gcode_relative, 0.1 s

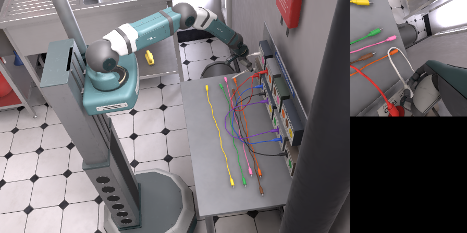R 669 299 108, 50 -40 -77, -1 89 -46, 1, tips 18 35 107, 18 58 109, 7 44 67. Camera 326 -975 1359, -4 64 -76, 99 -9 -13

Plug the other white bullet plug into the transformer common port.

G91 G1 X2.0 Y-0.1 Z0.6 A-0.9 B0.5 C1.2 S0.4
M100 (middle) 0.0 0.0 -0.9
